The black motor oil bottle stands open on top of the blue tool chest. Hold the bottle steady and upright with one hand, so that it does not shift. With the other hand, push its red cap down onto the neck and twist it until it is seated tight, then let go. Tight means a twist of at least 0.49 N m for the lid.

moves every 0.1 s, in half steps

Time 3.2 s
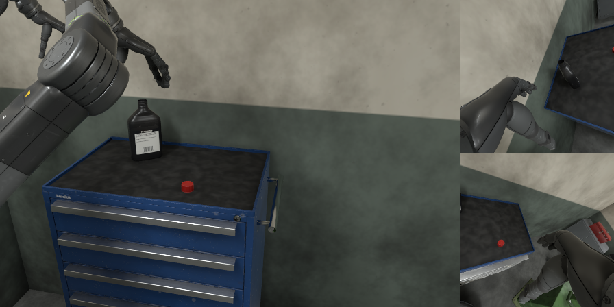C523 R445547475500600500583500556096t515488623i521606624m504606625r487607622l472604602e447524389 L359545570500600500417500444096t515512623i521394624m504394625r487393622l472396602e288545526

R501498498 L501498498
Rt500499499i500502499
Rt500492497i500509496m500505498r500503499
Rt498485492i500517490m500512493r500509495l499505497 L501498496
R501500496t499480487i500522484m500520486r500516490l499511492
Rt500484487i500517486m500515488r500517488l498518484
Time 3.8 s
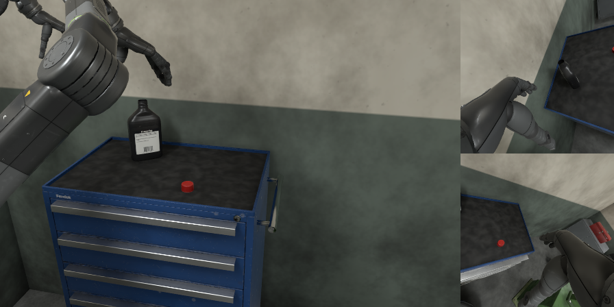C523 R445547475500600500583500556096t514474616i521620617m504618619r487615617l471609599e447524389 L360545570500600500417500444096t515512623i521394624m504394625r487393622l472396602e289545526

Ri500510490m500510491l499514487
Rt501495495i500505495m500506495r500507493
Rr500506495l499504495
R501498498m500503498r500504496
Rt500500499
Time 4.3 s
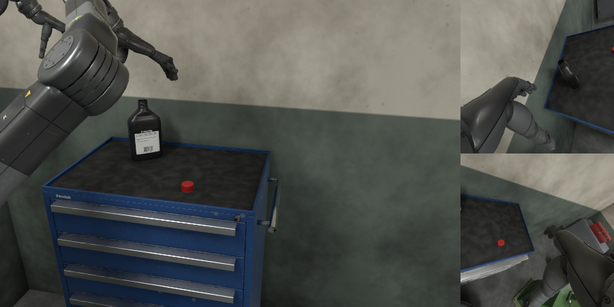C523 R445547475500600500583500556096t515463607i521630607m504630609r487630605l470623586e447524389 L360545570500600500417500444096t515512623i521394624m504394625r487393622l472396602e288545526

Li501500500r500511501l500502501
Li502500500m501500500r500542494l502524507
Rl500502498 Lm502500500r502564467l506554496
Li502500500r503552448l507561468
Lr502525456l504538454
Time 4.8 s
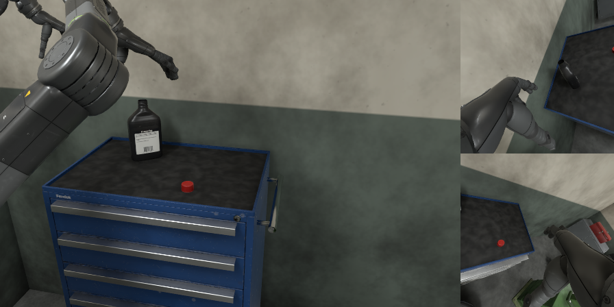C523 R445547475500600500583500556096t515464606i521630607m504630608r487631604l470624584e447524389 L360545570500600500417500444096t515512623i523395624m505394625r488449604l476436606e288545526

Ll502512463
Lr500500495l500500483
Rt500500501i500499501m500499501r500500501 Li500502501r500499495l501500494
R505500498502502501500t500501501r500499501l500499501 L503502497501500498500t500494501i500509501m500506500
R510502496506502502500 L505510493500500494500t500489501i500514501m500512500
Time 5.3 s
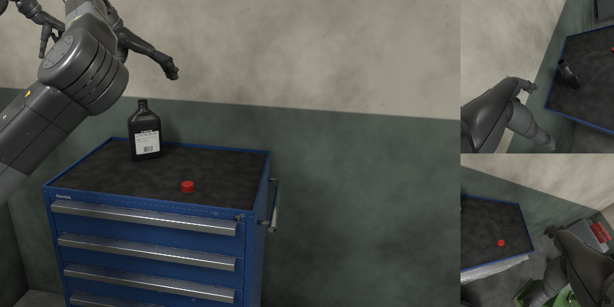C523 R445547475500600500583500555096t515464607i521629608m504630609r487631605l469625584e447524389 L360545570500600500417500444096t515511623i524398625m506395625r490460567l479461560e288545526

R522506494513506505500 L508526490500500485500t500489501i500512500m500512500
R533510492521508506500 L512542485501500477500t500487500i500510499m500512500
R545514490529512509500 L516558481499500470500t500487500i500510500m500512500
R555516487532516511500 L520570476500500463500t500489500i500505500m500511500
R561520488535518514500 L524576473501502460500t500494500i500504500m500505500
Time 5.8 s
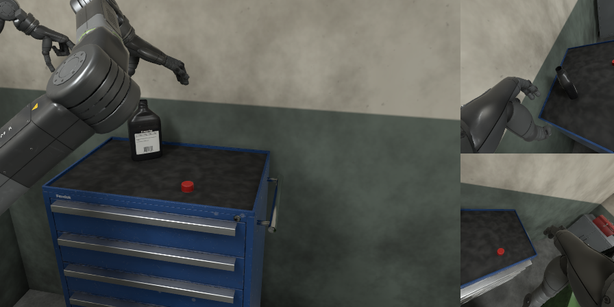C523 R453550474495598517587496549096t515465607i521629608m504629609r487630605l469624584e454529380 L363556567520598499419516444061t515491624i524416625m506415625r490460567l479461559e284567530

R561520488538518513500 L526578474501502460500t500497500i500502500
R562522490538516513500 L526580474499502459500t500489499i499507499m500504499r500500498l500500498
R561522488538516513500 L526580474499500459500t500497500i500502500m500502500r500500499l500499500e554684483
R560522489538516513500 L533574470500498463500t500502500i500499500m500501500l500500501
R559522487538518513500 L543564468498494471500r500500501
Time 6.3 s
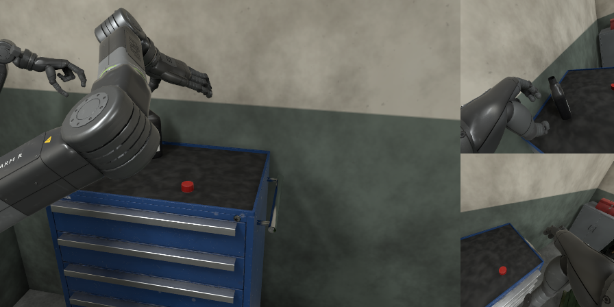C523 R467555473490588547594492534096t515465607i521629608m504629609r487630605l469624584e462540367 L370574561551586500428542444051t515485624i523420625m506419625r490460565l479461559e295610530

R558520489538518513500 L562546462495490485500
R558522489538518513500 L582530457494484498500
R556522490534516511500 L593514455494482509500
R551520490532514511500 L592504457495482513500
R546518492529512509500 L587500459494482515500
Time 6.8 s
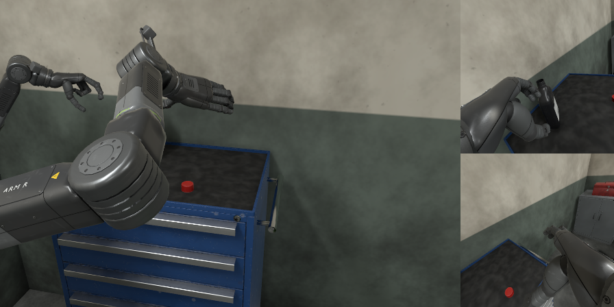C523 R480559472491570571598493519096t515465607i521629608m504629609r487630605l469624584e466552357 L388581552552585502436541435056t515489624i524418625m506418625r490460566l479461560e296610531

R537514493523510507500 L573500467495484513500
R528512494519510507500e503518482 L555500476494486509500e509406527
R521508495515508506500 L542500482495488507500e544468526
R519508495515508506500 L542498482495490507500e585514529
R521508495514506503500 L544498481497490507500
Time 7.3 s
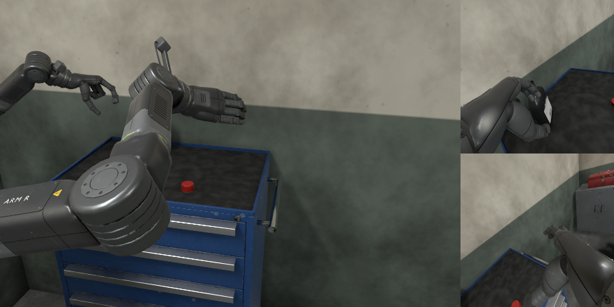C523 R486562471493558581599496512096t515465607i521629608m504629609r487630605l469624584e467557353 L400581546545589504440534427056t515489624i524418625m506418625r490460566l479461560e302593538

R527512496517508505500 L562498475496486511500
R533514494521510506500 L588500462493480517500e664502526
R533514492520510508500 L610498451492478520500e687480516
R527510491517508507500 L618496446494476521500e675452503
R517504494511504504500 L616496445494476521500e655426488
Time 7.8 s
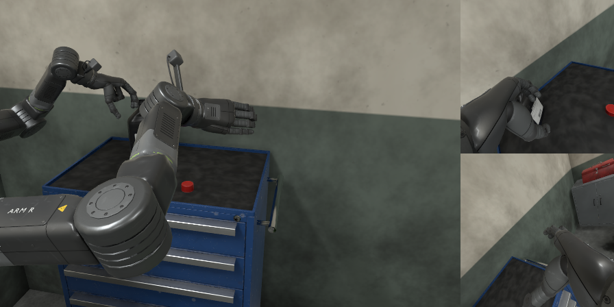C523 R494565471497545589600500504096t515465607i521629608m504629609r487630605l469624584e468563350 L421582537532595505449522417056t515489624i524418625m506418625r490460566l479461560e338592542

L613498448494474521500e636414478
L611498449492474520500e625408466
L612500450492474520500e617404454
Re500500500 L612500450492474520500e615404438
L614502451492474520500e611404421
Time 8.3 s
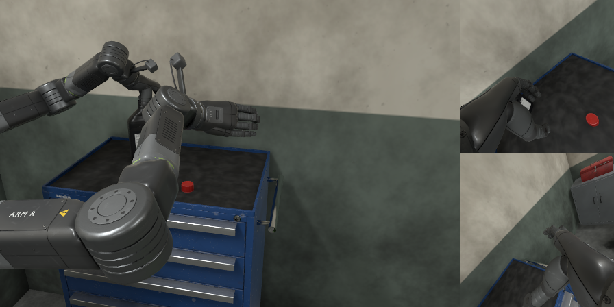C523 R495565470497542591600500503096t515465607i521629608m504629609r487630605l469624584e468564350 L444582526516599504463510408056t515489624i524418625m506418625r490460566l479461560e368570533

L609500453493476519500e607418409
L596500459493480517500e592426403
L573502469493484512500e573452415
L551500479495488507500e551468432
L526498489497494503500
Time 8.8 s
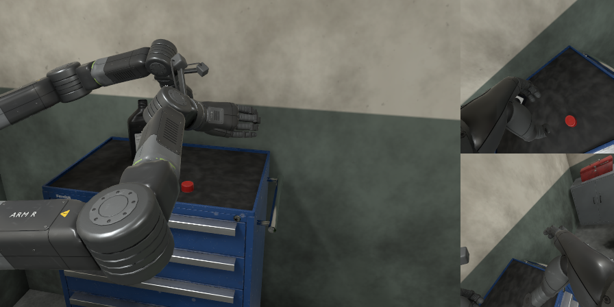C523 R495565470497542591600500503096t515465607i521629608m504629609r487630605l469624584e468564350 L467583515500600500480500402056t515489624i524418625m506418625r490460566l479461560e388555512

hold
hold
L497500501
hold
hold
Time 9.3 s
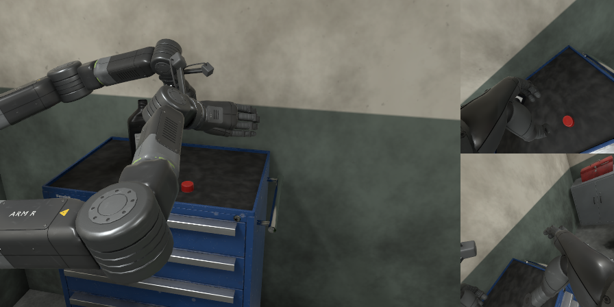C523 R495565470497542591600500503096t515465607i521629608m504629609r487630605l469624584e468564350 L469583515500600500480500402056t515489624i524418625m506418625r490460566l479461560e389554510

hold
hold
R495496502 L493498502
R493496502 L493496502
L493496502
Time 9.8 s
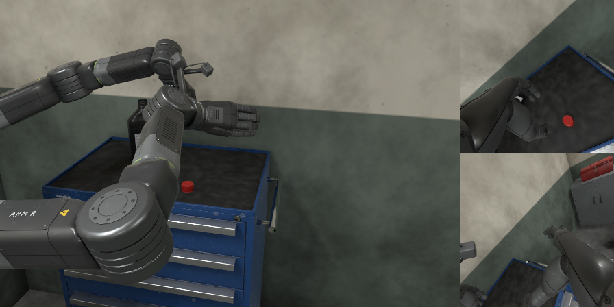C523 R494565470497542591600500503096t515465607i521629608m504629609r487630605l469624584e468564350 L469583515500600500480500402056t515489624i524418625m506418625r490460566l479461560e389554510

hold
R497496501
hold
L497500501
R496506500e505522504 L497508501e506520500
R497520501e508548507 L497520501e512546503
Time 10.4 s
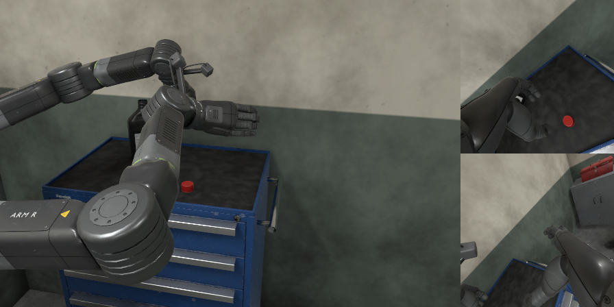C523 R494565470497542591600500503096t515465607i521629608m504629609r487630605l469624584e468564350 L469583515500600500480500402056t515489624i524418625m506418625r490460566l479461560e389555510

R497538501e511572511 L497536501e515572506
R499550502e513582511 L497550501e517584507
R499560502e513588511 L497560501e518592509
R497560503e513584510 L497560501e516586509
R497556503500500500500e512578509 L497556501500500500500e512570509
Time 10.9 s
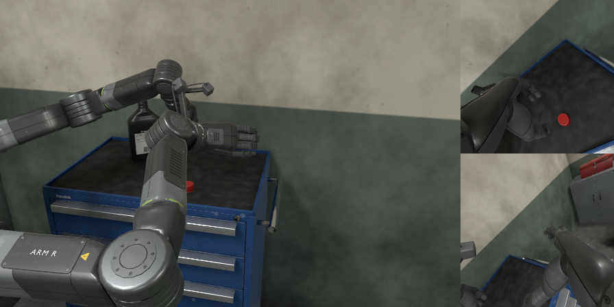C523 R495578471497543590600500503096t515465607i521629608m504629609r487630605l469624584e471583352 L469596515500600500480500402056t515489624i524418625m506418625r490460566l479461560e393574513

R496542500e510564508 L497544501e510548508
R497538501e510558508 L496540500e506538511
R497542501e512562509 L497544501e504536512
R497550501e513568510 L497548501e503540514
R497552501e513572510 L497550501e505540515
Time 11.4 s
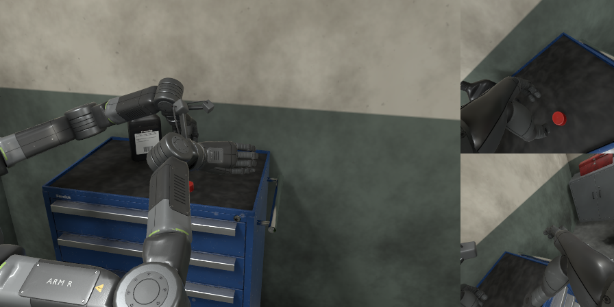C523 R495590471497543590600501503096t515465607i521629608m504629609r487630605l469624584e473598354 L469608515500600500480500402056t515489624i524418625m506418625r490460566l479461560e394584516

R497546501e513568510 L497546501e505538515
R496542500e513564510 L496542500e503534514
R496538500e513560511 L496540500e503532514
R496536500e513560511 L496536500e504530512
R496534500e513558511 L496534499e504528512
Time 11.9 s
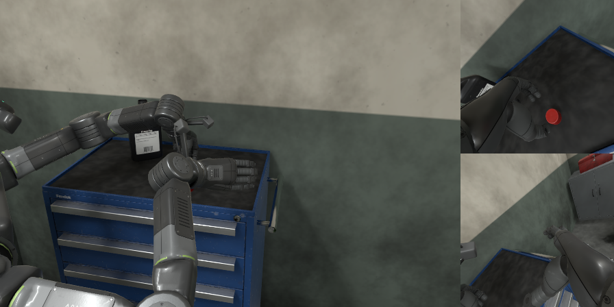C523 R495600471497543590600501503096t515465607i521629608m504629609r487630605l469624584e476613356 L469618515500600500480500402056t515489624i524418625m506418625r490460566l479461560e394593519

R496528499e515556512 L496528499e504524512
R494520498e516554515 L494520498e504522510
R493506497501500498500e511538515 L494506500
L494496500
R494492500
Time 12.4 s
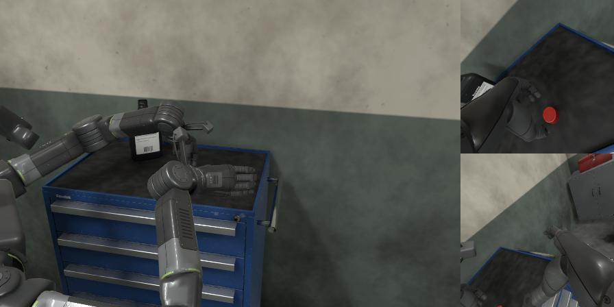C523 R494603470497542591600500503096t515465607i521629608m504629609r487630605l469624584e479623359 L469621515500600500480500402056t515489624i524418625m506418625r490460566l479461560e395596522

hold
hold
L499502502
L499506502
L497514503e496502505
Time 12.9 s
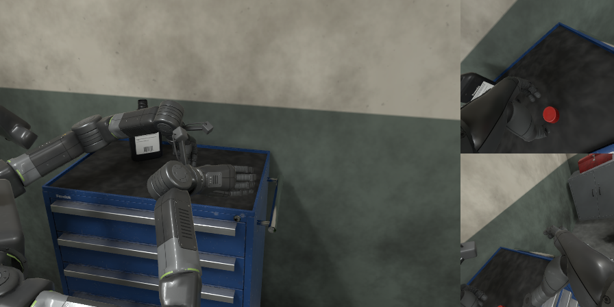C523 R494603470497542591600500503096t515465607i521629608m504629609r487630605l469624584e479623359 L469622515499600500480500402056t515489624i524418625m506418625r490460566l479461560e395597522

L495530507501500498500e492500510
L494548509e483496515
L494556509t500498500e483498515
L495558507t500491500i500504500m500503500r500499499l500500499e490496509
L497548503t500497500i500502500m500501500e494494504
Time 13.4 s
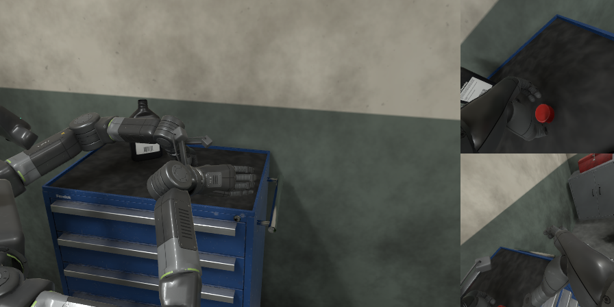C523 R494603470497542591600500503096t515465607i521629608m504629609r487630605l469624584e479623359 L468632517500600500480500402053t515487624i524419625m506419625r490460566l479461560e392596524

L497534501t500494500i500503500m500503500e497496501
L496520500t500502500i500501500e497496501
L497506501r500500501l501500501
hold
hold
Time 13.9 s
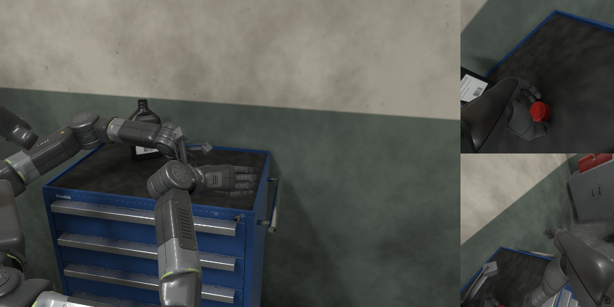C523 R494603470497542591600500503096t515465607i521629608m504629609r487630605l469624584e479623359 L468637517500600500480500402049t515485624i524421625m506422625r490460566l479461560e391595525

Lt500495500i500505500m501505500
Lt500495500
Li500505500m500505500
Lt500496500i500505500m500505500
Lt500496500i500505500m500505500
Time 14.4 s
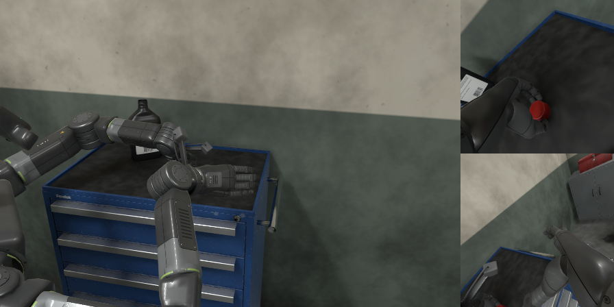C523 R494603470497542591600500503096t515465607i521629608m504629609r487630605l469624584e479623359 L468637517500600500480500402036t515480624i524428625m506428625r490459566l479461560e391595525

Lt500496500i500504500m500505500
Lt500501500i500505500m500499500
Lt501491498i500503499m500504498r500500499l500500499
Lt502480495i499508498m499509497r500500497l500500497
Lt502476494i499508498m499510497
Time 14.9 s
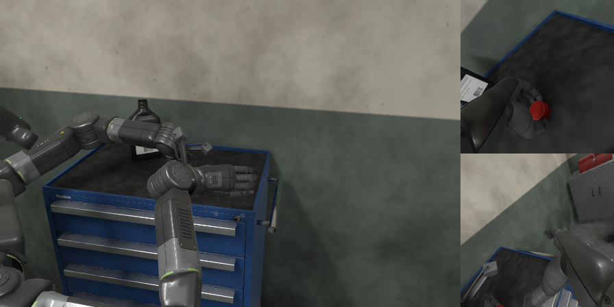C523 R494603470497542591600500503096t515465607i521629608m504629609r487630605l469624584e479623359 L468637517500600500480500402033t515478624i524431625m506430625r490460565l479461559e391595525

Lt501480495r500500497l501500497
Li499509498m500510497r500500497l501499497
Li499510498
Lr500500497l500500498
Lr500500497l500500498
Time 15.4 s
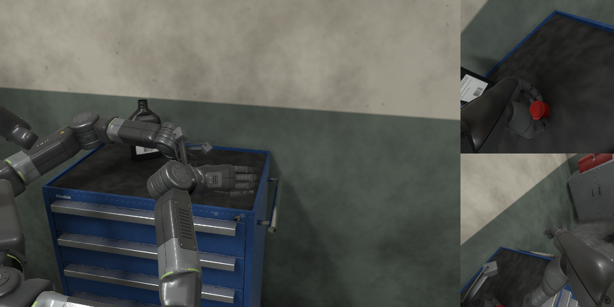C523 R494603470497542591600500503096t515465607i521629608m504629609r487630605l469624584e479623359 L468637517500600500480500402032t515477624i524431625m506430625r490460560l479460554e391595525

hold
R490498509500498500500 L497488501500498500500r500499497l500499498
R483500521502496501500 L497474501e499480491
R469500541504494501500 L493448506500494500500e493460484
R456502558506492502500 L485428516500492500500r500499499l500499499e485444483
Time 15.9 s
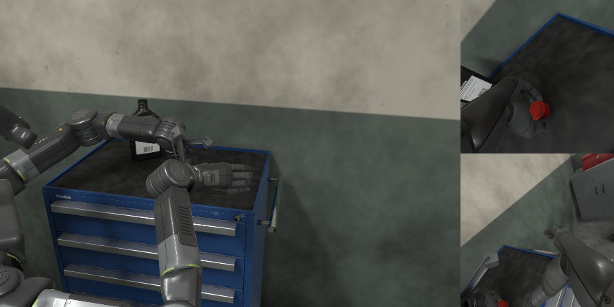C523 R492603474495541591600500505096t515465607i521629608m504629609r487630605l469624584e480623362 L468633517500600500482500402032t515477624i524431625m506430625r490459557l479459552e390592523

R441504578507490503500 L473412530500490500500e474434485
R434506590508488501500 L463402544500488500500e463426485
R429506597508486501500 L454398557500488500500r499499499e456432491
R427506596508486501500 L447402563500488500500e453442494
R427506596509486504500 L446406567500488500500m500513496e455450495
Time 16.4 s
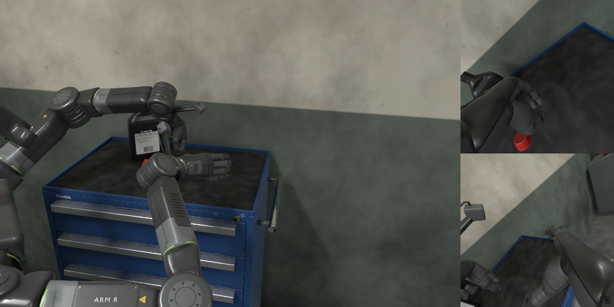C523 R476605496485535592599501516096t515465607i521629608m504629609r487630605l469624584e481625380 L459610529500600500492500400007t516461620i523440623m506439622r490458556l478458551e382576521

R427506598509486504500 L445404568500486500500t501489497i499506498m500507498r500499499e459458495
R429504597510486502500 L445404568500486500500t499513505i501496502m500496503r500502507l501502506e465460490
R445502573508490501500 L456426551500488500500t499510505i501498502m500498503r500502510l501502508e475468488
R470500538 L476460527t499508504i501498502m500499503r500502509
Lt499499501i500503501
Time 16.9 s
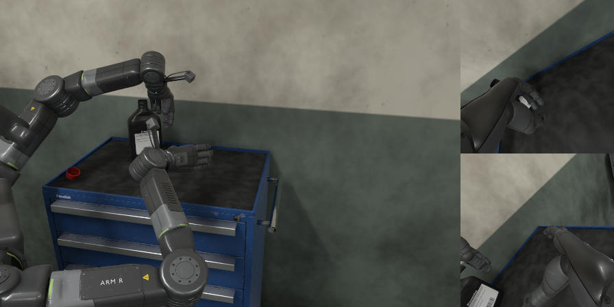C523 R464606514477530593597502524096t515465607i521629608m504629609r487630605l469624584e477627398 L450594541500600499500499400014t515468624i524439625m506439625r490460565l479461559e374567519

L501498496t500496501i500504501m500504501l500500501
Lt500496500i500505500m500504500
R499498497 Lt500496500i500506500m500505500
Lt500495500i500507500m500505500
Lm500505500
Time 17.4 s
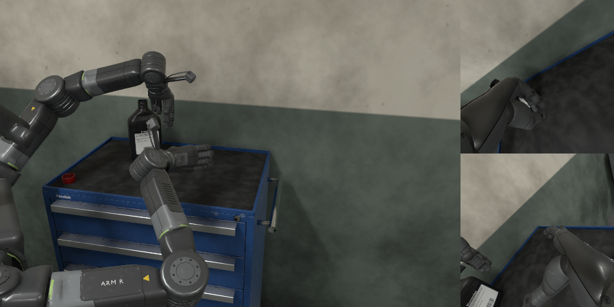C523 R464606513477529593597502524096t515465607i521629608m504629609r487630605l469624584e477628398 L450594541500600500500500400000t515461624i524447626m506446625r490460566l479461559e374567519

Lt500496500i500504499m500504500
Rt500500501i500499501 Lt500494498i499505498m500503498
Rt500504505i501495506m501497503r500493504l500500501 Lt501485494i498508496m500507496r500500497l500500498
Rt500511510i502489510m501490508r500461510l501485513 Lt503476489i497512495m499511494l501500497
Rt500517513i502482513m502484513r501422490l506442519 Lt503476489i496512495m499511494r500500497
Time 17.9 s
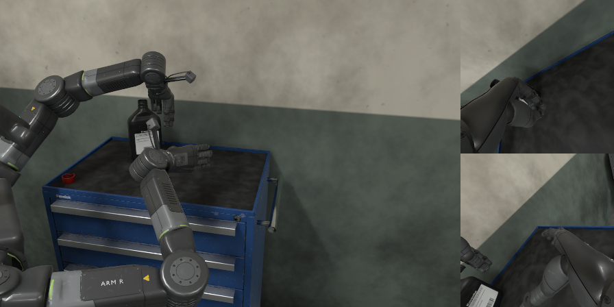C523 R464606513477529593597502524096t515471614i522622615m505624614r487605614l470616594e477628398 L450594541500600500500500400000t515455623i525451625m506451624r490460564l479461557e374567519

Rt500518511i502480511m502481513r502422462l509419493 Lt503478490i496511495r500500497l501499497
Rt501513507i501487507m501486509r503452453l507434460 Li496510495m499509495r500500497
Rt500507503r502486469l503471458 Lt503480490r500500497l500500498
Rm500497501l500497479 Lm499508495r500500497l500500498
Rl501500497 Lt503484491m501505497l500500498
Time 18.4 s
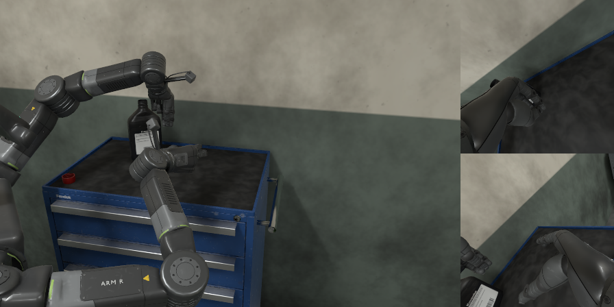C523 R464606513477529593597502524096t515487623i524605625m506607626r490540568l478539563e477628398 L450594541500600500500500400000t515451622i524450625m503454622r490460560l479460554e374567519

R494498498t500506502i500495501m500494500r500500498l501500496 L494494498501500498500t502488492i498508496m502502498
R487498499499496497500t500511502i500490501m500489500 L491490496502502494500t500507499i501493501m502489502r500500502l501500502
R471500502496490494500t500512501i500490500m500488500 L480482496504506489500t499530503i502475503m502471504r500499505l500501504
R455504506493484491500t500511500m500488500 L467472496507510481500t498537504i501468502m499467504l500501503
R437506507489478489500t500509499i500493499m500488500 L453460494510512476500t499533503i500476500m501477502r500500504
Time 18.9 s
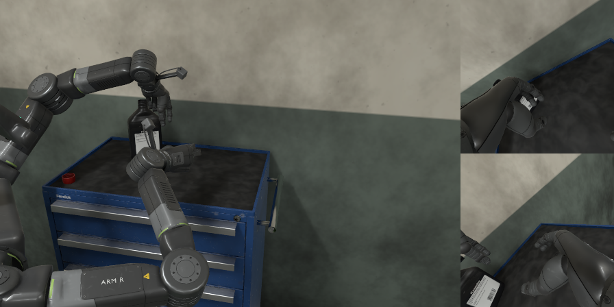C523 R459607514472533590595499530075t515502625i523592626m506592625r490540566l479539560e477627399 L447591541508600503496503400040t514480624i526424628m504425626r490459563l478461556e368566522

R423508510486474486500t500510500i500491500m500490500 L445454493511514468500t500516500i498487498m501487500r500500502l500500502
R414510511485470483500t500509500i500494500m500496499r500500499 L439450491511516466500i498496499r500500502
R412512510485470483500t500502500i501500500m500499500r500500501 L439448491512518464500
R412512510487470484500t499500500i501500500m500499500r500500501 L438448493514518465500r500500501l501500502e396514528
R414512511487470484500t500513499i500492500m500492499r500500499l500501499 L438448493514518465500i500501499e399524527
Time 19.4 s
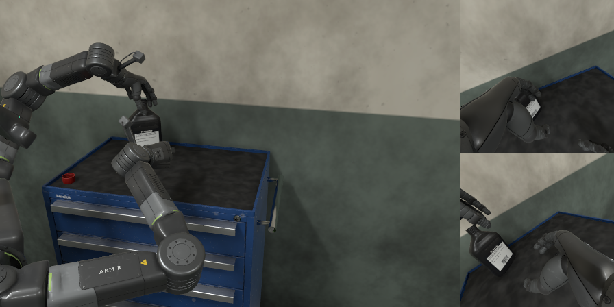C523 R441610517459546578587493550061t515509624i524586626m506585625r490540566l479539559e476622404 L435580540534594509486514402058t514490624i524417626m506417626r490460566l478461559e344567531

R414510511485468483500t500501500i500499500m500499500r500500499l500501500 L439450491514518465500t501499500e412540532
R412510510485468483500t500504500i499498500m500498500 L439448491514518465500i499501499m501501499e428560540
R411510512485470483500t500494500i500502500m500503501r500500501l500500501 L440450493514518465500t501499501e435566539
R411512512485470483500t500496500 L440450493512518464500e437568533
R412510510485470483500 L440450493512518464500e438564525
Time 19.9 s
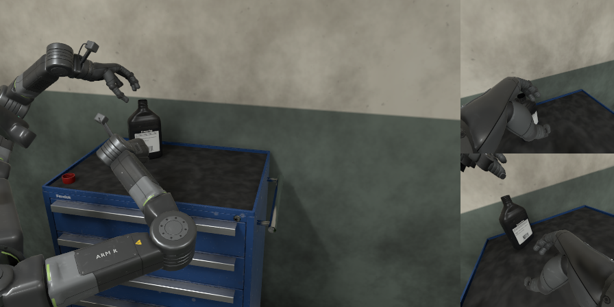C523 R418614520448562558569490572057t515511624i524583626m506583625r490540566l478539560e471615413 L421567539563577511478531407056t515489624i523418625m507418625r490460566l479461560e327579539

R412510510487470484500 L439450491515518463500
R412510510487470484500 L440452493515518463500
R409512511485468483500 L441452492515518463500
R409510511485468483500e457462550 L440450493512518464500
R409510511485468483500e453444544 L440450493514518465500
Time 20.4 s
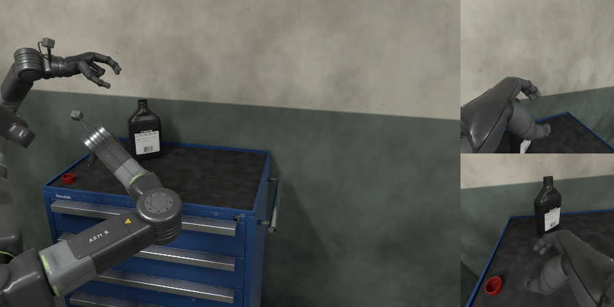C523 R397618523445575536547492588058t515511624i524583626m506583626r490540566l478539560e463608425 L408555539584554507477547415056t515489625i523418625m507418625r490460566l479461560e312593542

R409512511487470484500e445430541 L445452493513516467500
R409510511487470484500e437426540 L451458493513514468500
R412510510487472484500e431430539 L460466493510512474500
R424508508489474485500e432446535 L472476495507510481500
R438508505490480487500e441460528 L483484495504506489500
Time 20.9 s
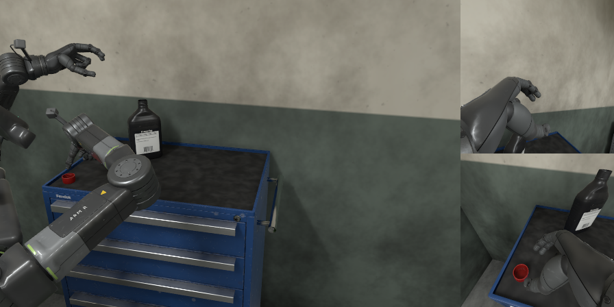C523 R378621525449584516527497596058t515511624i524583626m506583626r490540566l478539560e449592434 L399547538594535503480558421056t515489625i523418625m507418625r490460566l479461560e302604541

R455504504492486493500e455474521 L493490495
R474502500495492496500e469482513
R489498500
hold
hold
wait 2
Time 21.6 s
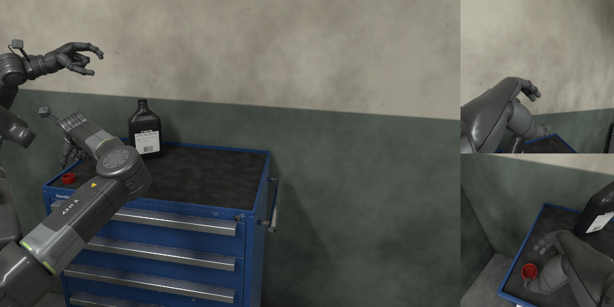C523 R372622526451587510520500598058t515511624i524583626m506583626r490540566l478539560e443588437 L398546538594533502481559422056t515489625i523418625m507418625r490460566l479461560e301605540

hold
hold
R502496494 L502496494
L503496493
hold
R501498496
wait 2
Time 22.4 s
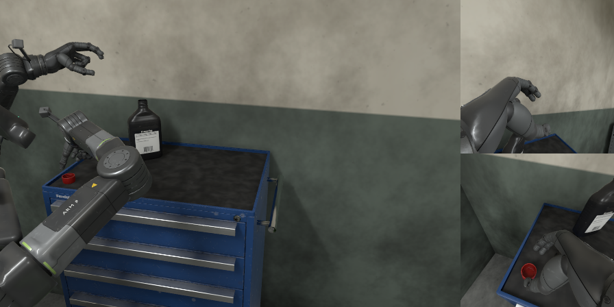C523 R373622526451586510520500598058t515511624i524583626m506583626r490540566l478539560e444588436 L398546537594533502481559422056t515489625i523418625m507418625r490460566l479461560e302604540

R497506497
R495516496e495498502
R493532495501498498500e492488499
R491546496t500501500i500499500m500499500e490492503
R491552496t500502500e493504508
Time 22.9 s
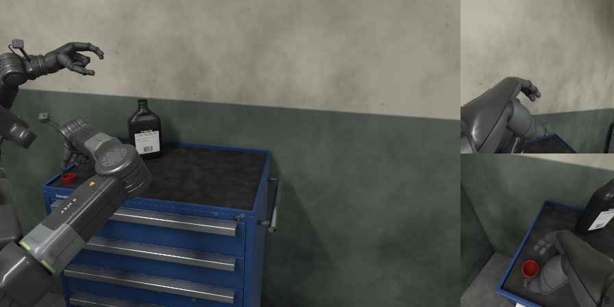C523 R372627526451587510519500598058t515511624i524583626m506583626r490540566l478539560e443587436 L398546537594533502481559422056t515489625i523418625m507418625r490460566l479461560e302604540

R491552496t500510499i500496499m500495499r500500499l501500499e496514511 Le499506502
R493540497t500503500i500497500m500497500r499500500l501500500
R496528499t500508499i500496499m500495499r500500499l500500499
R498514499t500498500i500499500m501500500r500500501l500499500
R499504497
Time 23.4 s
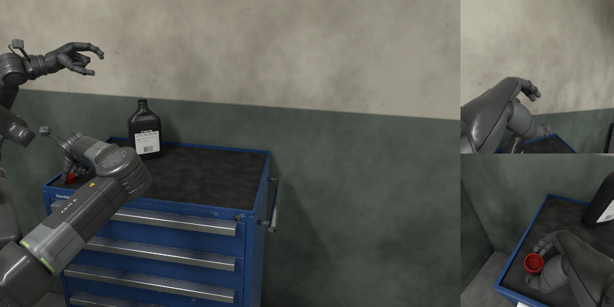C523 R370636526451587510519500598045t515518624i524578625m506578625r490540566l478539559e443589438 L398546538594533502481559422056t515489625i523418625m507418625r490460566l479461560e302604541

Rm500502501
Rt500500501i500499500m500500501
Rt500505500i500495500m500496500
Rt500505500m500495500
Rt500505500i500496500m500495500
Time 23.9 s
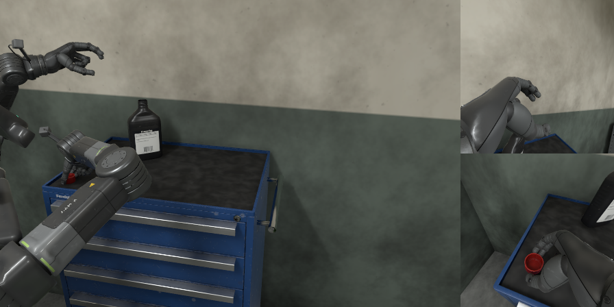C523 R370636526451587510519500598041t515519624i524574625m507575625r490540567l479539559e442589438 L398546537594533502481559422056t515489625i523418625m507418625r490460566l479461560e302604541

Rt500504500i500496500m500495500
Ri500496500m500495500
Rt500504500i500496500m500495500
Rt500499500i500501500m499495500
Rt500506499i499498500m499497499r500500499l500501500
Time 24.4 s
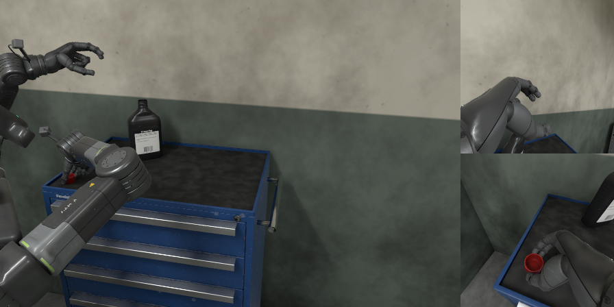C523 R370636526451587510519500598036t515521625i524572625m507571626r490540567l479539559e442589438 L398546537594533502481559422056t515489625i523418625m507418625r490460566l479461560e302604541

Rt501518496i499492498m499493497r500500497l500501498
Rt502528492i499487497m499489496l501500497
Rt502523494i499489498m500490497r500500497l501501497
Rt502518495i499491498m500492497r500500497l501501497
Rr500500497
